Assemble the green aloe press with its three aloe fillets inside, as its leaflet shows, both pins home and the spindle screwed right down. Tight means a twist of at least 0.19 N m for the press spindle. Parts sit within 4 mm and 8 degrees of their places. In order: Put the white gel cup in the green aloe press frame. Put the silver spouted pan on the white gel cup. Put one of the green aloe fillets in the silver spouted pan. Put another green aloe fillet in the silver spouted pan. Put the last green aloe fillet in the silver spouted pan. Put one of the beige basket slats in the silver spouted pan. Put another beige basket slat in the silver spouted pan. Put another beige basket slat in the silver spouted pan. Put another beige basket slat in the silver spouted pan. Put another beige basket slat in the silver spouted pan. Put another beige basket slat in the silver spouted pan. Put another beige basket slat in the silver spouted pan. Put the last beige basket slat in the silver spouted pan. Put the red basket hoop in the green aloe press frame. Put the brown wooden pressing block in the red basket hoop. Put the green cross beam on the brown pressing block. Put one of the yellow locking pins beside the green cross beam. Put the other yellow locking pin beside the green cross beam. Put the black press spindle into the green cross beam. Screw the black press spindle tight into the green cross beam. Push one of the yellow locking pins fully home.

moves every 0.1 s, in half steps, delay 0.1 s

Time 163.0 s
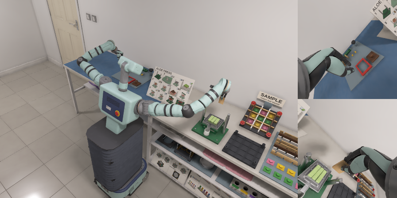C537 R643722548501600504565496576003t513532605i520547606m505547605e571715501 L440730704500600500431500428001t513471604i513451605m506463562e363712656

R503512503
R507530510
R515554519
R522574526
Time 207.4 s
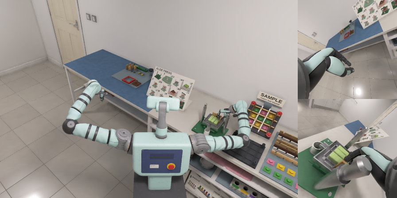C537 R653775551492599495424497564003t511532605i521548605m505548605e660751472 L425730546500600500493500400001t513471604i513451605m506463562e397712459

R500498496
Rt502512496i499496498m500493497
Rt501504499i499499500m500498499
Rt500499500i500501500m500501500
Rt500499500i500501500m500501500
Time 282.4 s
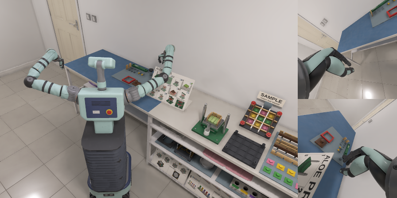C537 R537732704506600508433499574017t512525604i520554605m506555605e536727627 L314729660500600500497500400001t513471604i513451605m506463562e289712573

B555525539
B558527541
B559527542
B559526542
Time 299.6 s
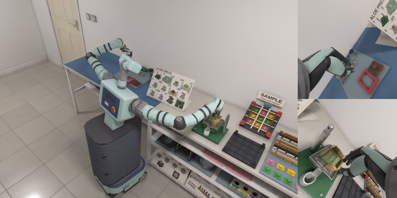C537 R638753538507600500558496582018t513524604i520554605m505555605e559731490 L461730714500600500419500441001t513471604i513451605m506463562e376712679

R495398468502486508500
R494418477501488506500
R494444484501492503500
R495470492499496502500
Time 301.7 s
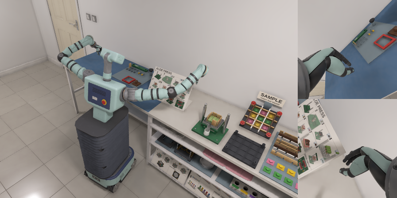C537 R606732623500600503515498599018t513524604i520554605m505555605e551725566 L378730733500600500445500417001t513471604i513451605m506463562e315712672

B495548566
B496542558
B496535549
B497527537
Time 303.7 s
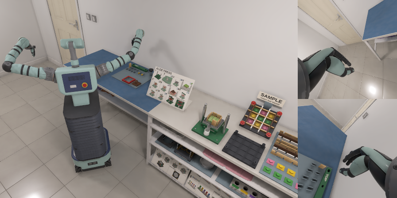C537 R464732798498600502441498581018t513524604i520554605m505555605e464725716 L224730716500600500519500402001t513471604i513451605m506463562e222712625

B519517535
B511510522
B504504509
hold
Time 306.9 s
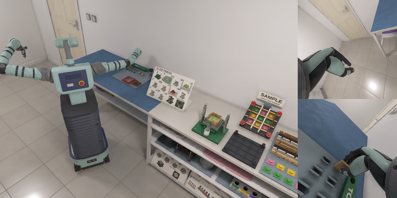C537 R455793804493599492423500564018t513524604i520554605m505555605e451751728 L210730709500600500528500404001t513471604i513451605m506463562e213712617

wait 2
R499496498
hold
R499496498
hold
R499496498
hold
Rt500505500i500496500m500495500
hold
Rt500505500i500495500m500495500
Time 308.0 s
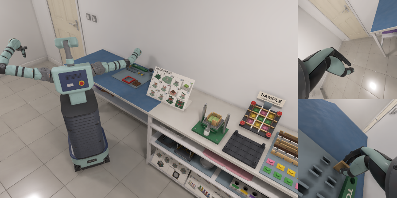C537 R455793804493599492423500564017t513525605i520554605m505554605e451751728 L210730709500600500528500404001t513471604i513451605m506463562e213712617

Rt500505500i500495500m500495500
Rt500505500i500495500m500495500
Rt500505500i500495500m500495500
Rt500503499i499499499m500499499
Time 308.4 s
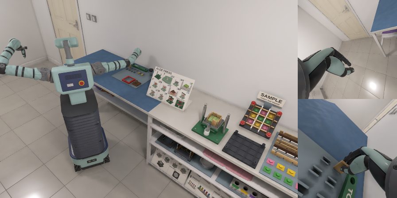C537 R455793804493599492423500564006t513530605i520548606m505548606e451751728 L210730709500600500528500404001t513471604i513451605m506463562e213712617

Rt501510496i499497498m500497497
R499494498t501516493i498494497m500494496
R499486498t502517493i498492497m500493496
R501474496t501515494
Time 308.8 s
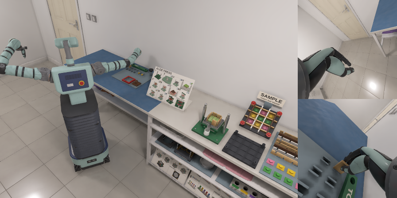C537 R455793804493599492423500564004t513532604i520548605m506548605e451751728 L210730709500600500528500404001t513471604i513451605m506463562e213712617

R501462496m499492497
R499462498
R499470498
R499480496
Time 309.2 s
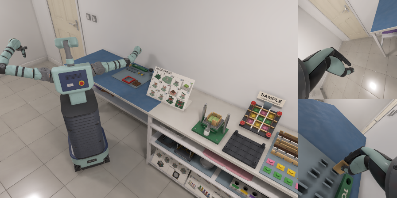C537 R455786804493599492423500564003t513532604i519548605m506547605e451748728 L210729709500600500528500404001t513471604i513451605m506463562e214712617

hold
hold
hold
R498480500500504500500
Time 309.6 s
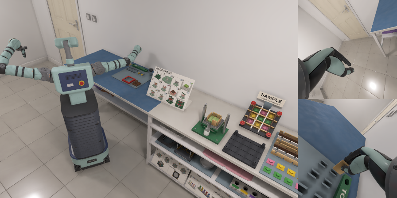C537 R455784804493599492423500564003t513532604i519548605m506547605e451747728 L210730709500600500528500404001t513471604i513451605m506463562e213712617

R495458503502508500500
R490432506502514500500
R488410509502520500500
R486400509503522503500e504448493
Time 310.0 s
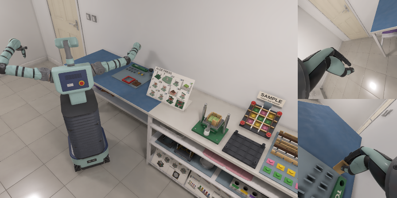C537 R454774806493599493429500570003t513532604i519548605m506547605e452743727 L210729709500600500528500404001t513471604i513451605m506463562e213712617

R486398509503524503500
R486398509504524501500
R485398511504524501500
R487398511503524503500
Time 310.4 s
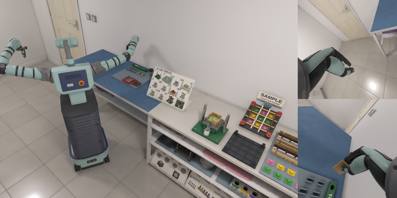C537 R451752809491600497442497582003t513532604i519548605m506547605e452732726 L210730709500600500528500404001t513471604i513451605m506463562e213712617

R487398511503524503500
R486400509504522501500
R486404509504522501500
R488424507504518501500
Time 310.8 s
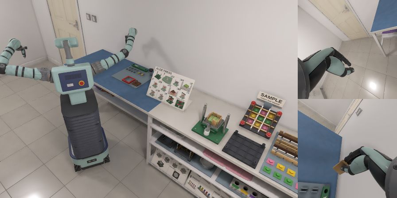C537 R448730812489599501458495590003t513532604i519548605m506547605e448724730 L210730709500600500528500404001t513471604i513451605m506463562e213712617

R493448504502510500500
R498472500502504500500
R499490498502502500500
hold
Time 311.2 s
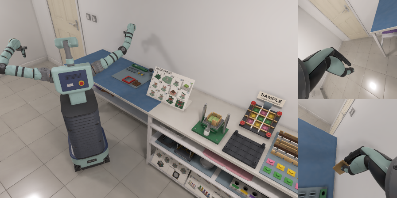C537 R447721813489599503464494593003t513532604i519548605m506547605e443720734 L210730709500600500528500404001t513471604i513451605m506463562e213712617

hold
hold
hold
B498499497
B491494487
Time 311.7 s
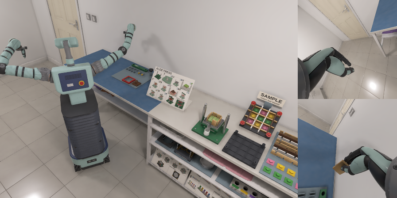C537 R447721813489599503465493593003t513532604i519548605m506547605e443720734 L210730709500600500528500404001t513471604i513451605m506463562e213712617

B482487473
B473481459
B465476448
B458472439
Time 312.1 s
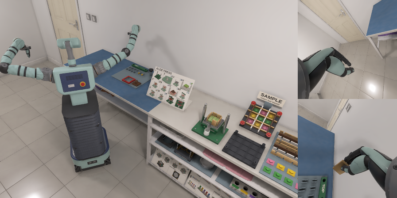C537 R466721800490599504472494596003t513532604i519548605m506547605e458720721 L222730714500600500520500402001t513471604i513451605m506463562e220712622

B453470432
B451469428
B451468427
B453469430
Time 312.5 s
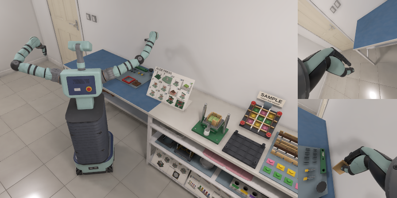C537 R516722757490599506492493599003t513532604i519548605m506547605e490720682 L259729722500600500500500400001t513471604i513451605m506463562e237712632

Rt500514495m499492496 B456472435
B462475444
B470479455
Ri500493498 B479485468
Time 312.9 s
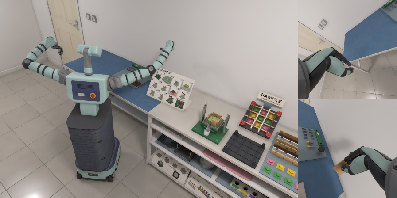C537 R554722707491599508511493599003t513532604i519547605m505547605e514720639 L296729722500600500481500402001t513471604i513451605m506463562e256712640

B488492482
B495496491
B496491487
B493481475
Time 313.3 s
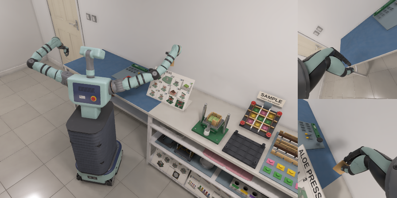C537 R564722688492599508518493598003t512531604i521547605m505547605e520720623 L308730722500600500474500403001t513471604i513451605m506463562e263712642

B489471462
B485462449
B481454439
B478450433
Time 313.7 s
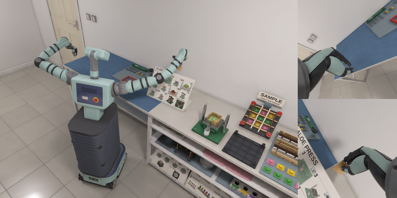C537 R584721661493599509529493595003t512531604i521547605m505547605e533720600 L333730723500600500463500407001t513471604i513451605m506463562e280712648

B477448429
B477447428
Rt502515495i498495498 B478449431
B479454437
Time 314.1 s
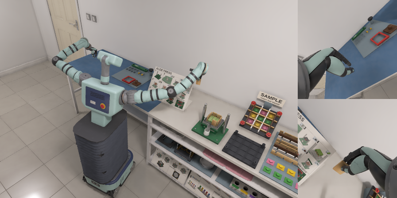C537 R615721603495599511549493587003t512531604i521547605m505547605e552720554 L382729717500600500444500417001t513471604i513451605m506463562e314712655

B483460446
B487468457
Ri499493497 B491478470
B495489484
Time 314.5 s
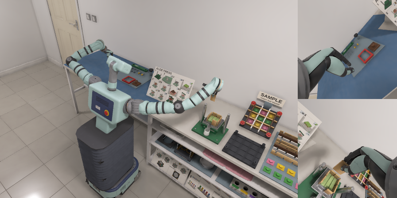C537 R630722552497599512562493578003t513532604i520548605m505547605e559720516 L419729703499600500431500427001t513471604i513451605m506463562e341712655

hold
hold
hold
hold
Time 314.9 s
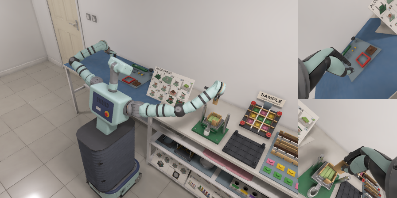C537 R630721545497599511565493576003t513532605i521547605m505547605e559720510 L424730702500600500429500429001t513471604i513451605m506463562e346712655

hold
hold
hold
hold
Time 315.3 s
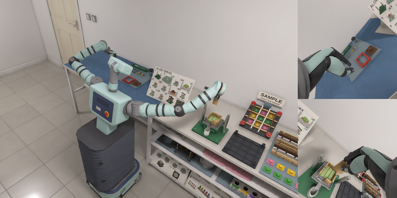C537 R630722545497599511565493576003t513532605i521547605m505547605e559720510 L425729702500600500429500429001t513471604i513451605m506463562e346712655

R496512502
R497534503
R499562504
R500582506
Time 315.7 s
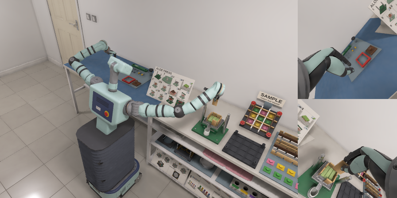C537 R630725546497599511565493576003t513532605i521547605m505547605e558722507 L424730702500600500429500429001t513471604i513451605m506463562e346712655

R498592509
R496594510
R496592507500498500500
R497584506
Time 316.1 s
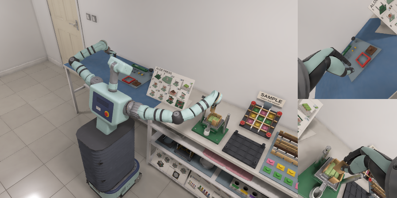C537 R631745548497599511565494576003t513531605i521547605m505547605e555727497 L424729702500600500429500429001t513471604i513451605m506463562e346712655

R497570503
R497558500
R497550497
R496544499
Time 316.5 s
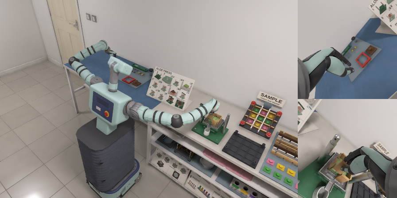C537 R631762549497599511564494577003t513531605i521547605m505547605e554731494 L424730702500600500429500429001t513471604i513451605m506463562e346712655

R499536501
R500522503
R499510501
R497500500
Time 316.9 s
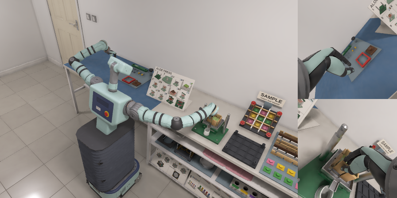C537 R631771549497599511564494576003t513531605i521547605m505547605e554735493 L424730702500600500429500429001t513471604i513451605m506463562e346712655

hold
hold
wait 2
R497496497
R498496496t503515494i498494498
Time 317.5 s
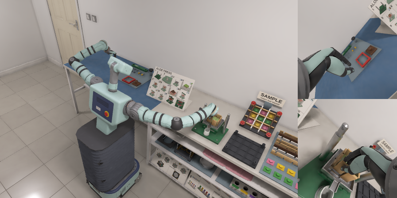C537 R631771549497599511564494577003t513531605i521547605m505547605e554736493 L424730702500600500429500429001t513471604i513451605m506463562e346712655

hold
hold
R497498497497500503500
R497498497493500507500
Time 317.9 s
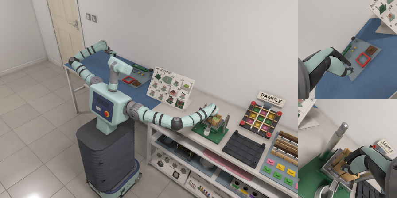C537 R631771549497599511564494577003t514532604i520548605m505547605e554736493 L424730702500600500429500429001t513471604i513451605m506463562e346712655

hold
hold
R497496497
Rt501514494i499492497
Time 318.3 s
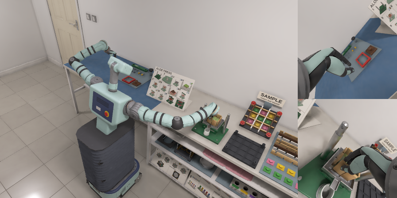C537 R631771549494599508564498577003t514532604i520548605m505547605e555736495 L424730702500600500429500429001t513471604i513451605m506463562e346712655

hold
R499498499501494499500
R499500499503490500500
hold
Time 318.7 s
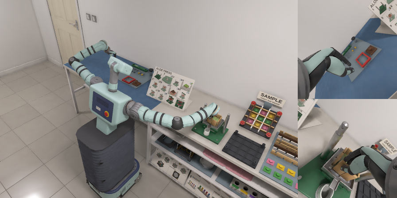C537 R631771549494599509562497578003t514531604i521547605m505547605e555737495 L424730702500600500429500429001t513471604i513451605m506463562e346712655

R497500500
R496502499
R497506497
R499510499
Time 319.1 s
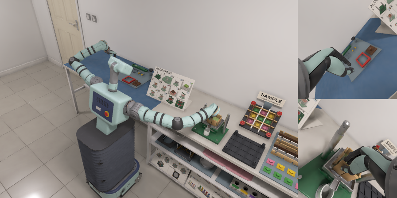C537 R631773549493599509561497579003t514531604i521547605m505547605e556738496 L424730702500600500429500429001t513471604i513451605m506463562e346712655

R499514499
R497516497
hold
hold
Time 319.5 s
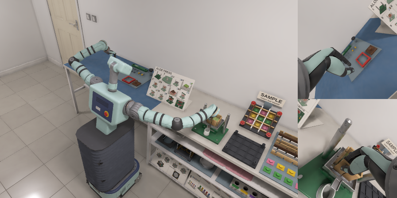C537 R631774549494599509561497579003t514532604i521547605m505546605e556739496 L424730702500600500429500429001t513471604i513451605m506463562e346712655

R499500499t500514495
hold
R497498497
R497490497
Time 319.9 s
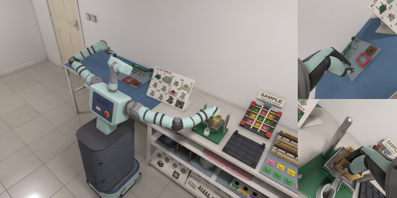C537 R631775549493599509561497579000t514535603i521546605m505545604e556739496 L424730702500600500429500429001t513471604i513451605m506463562e346712655

R497482497
hold
R496492499
hold
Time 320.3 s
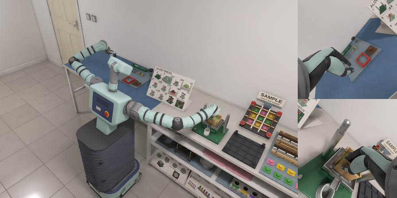C537 R631773549493599509561497579000t513535603i521546605m505545604e556738496 L424730702500600500429500429001t513471604i513451605m506463562e346712655

hold
R497498500505498494500e500498494
R497498500511496491500e494498486
R496500499
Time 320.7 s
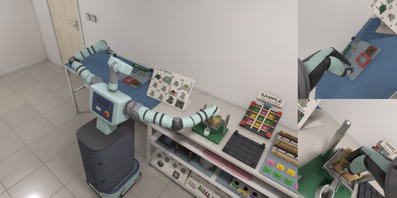C537 R631773549496599511560493580001t513533604i521547605m505546605e555738495 L424730702500600500429500429001t513471604i513451605m506463562e346712655

hold
R497500497
Rt500515494
hold
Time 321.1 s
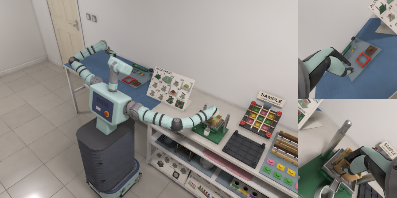C537 R631774549497599513559491580003t513531604i521547605m505547605e554738493 L424730702500600500429500429001t513471604i513451605m506463562e346712655

hold
R497498500497502497500
R496500502496504496500
hold
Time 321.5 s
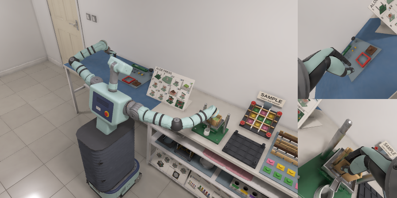C537 R631774549498599512560491580003t513531604i521547605m505547605e554738493 L424730702500600500429500429001t513471604i513451605m506463562e346712655

R497500497
R497504497
R497506497
R497504500
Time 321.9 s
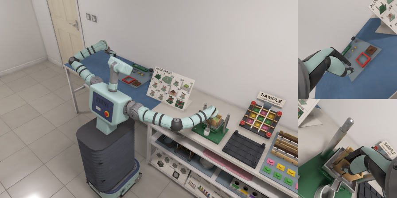C537 R631775549499599511560492579003t513531604i521547605m505547605e554737493 L424730702500600500429500429001t513471604i513451605m506463562e346712655

R497502500
hold
hold
hold
R499500499499502501500
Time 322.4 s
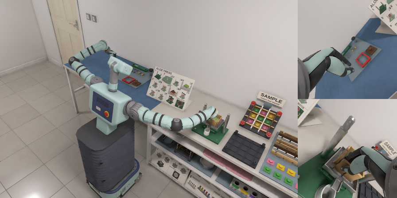C537 R631776549499599511560492579003t513531604i521547605m505547605e554738493 L424730702500600500429500429001t513471604i513451605m506463562e346712655

R499504499499504501500
hold
hold
hold
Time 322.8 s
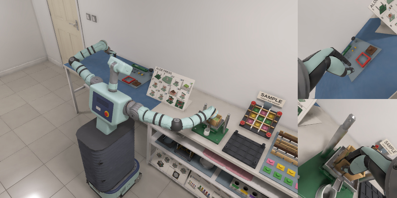C537 R631777549498599511562493578003t513531604i521547605m505547605e554738493 L424730702500600500429500429001t513471604i513451605m506463562e346712655

Lt500507502i499490501m499499504
Lt500526502i499469499m498490520
Lt499545495i500452492m497461534
Lt499550485i502455486m497435525
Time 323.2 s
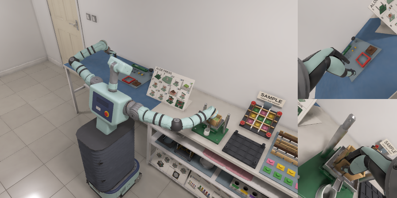C537 R631777549498599511562493578003t513531604i521547605m505547605e554738493 L424730702500600500429500429027t513485607i512432606m505459575e346712655

Lt499537485i505468486m500441510
Lt500520486i505483489
Lt501508493i503492495m501483494
Lt501503496
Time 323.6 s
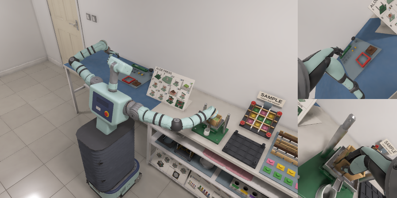C537 R631777549498599511562493578003t513531604i521547605m505547605e554738493 L424730702500600500429500429081t512529591i517392591m503396594e346712655

Rt500511496i498494498m500494497 Lt501499501i501502502m500498500
Rt500504499i499498499m500498499 Lt500497503i500503502m500502502
Rt500499500i500501500m500501500 Lt500499502m500502502
Rt500499500 Lt500496503i500504502m500502501
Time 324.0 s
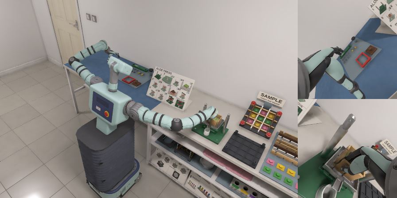C537 R631777549498599511562493578004t513531604i520548605m506547605e554738493 L424730702500600500429500429081t513529591i518392592m503392593e346712655

Rt500498500i500502500m500502500 Lt500500499i500500501m500500499
Rt500498500i500503500m500502500 Lt500500499m500500499
Rt500495500i500506500m500506500
Lm500499500
hold
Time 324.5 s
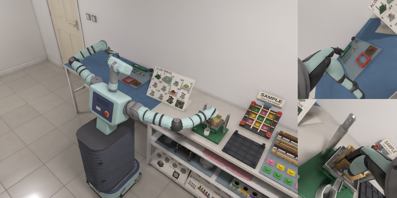C537 R631777549498599511562493578013t513526605i521552605m505552605e554738493 L424730702500600500429500429081t513528591i518393593m503393593e346712655

hold
Ri499500500
hold
R497494500 L500500500
R496478499 L506514505
R493460499 L514532515501498501500
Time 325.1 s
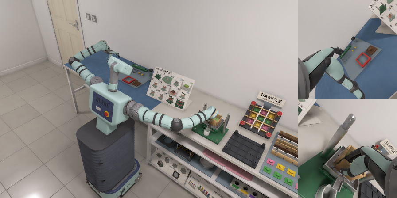C537 R631777549498599511562493578018t513524604i520554605m505554605e554738493 L424730702500600500429500429081t513528591i518393593m503392593e346712655

R478450507497500500500 L524556527
R458444516 L535576536503496500500
R438440527497498500500e480454480 L539586540503496500500
R420438536496496499500e482482476 L539588540503496500500
